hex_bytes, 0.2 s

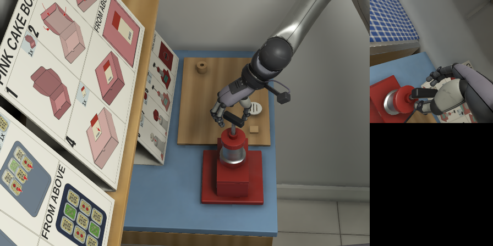R 63 1104 953, 0 100 0, -98 0 -20, 42, tips 13 11 105, 20 65 106, 5 65 105, -9 34 55. Base. Camera 1352, -3 76 65, 100 4 0

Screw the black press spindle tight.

7FE7EF8057FD8039208387FF84A7F78007ED7FA7FF7E57F9800800800800800800
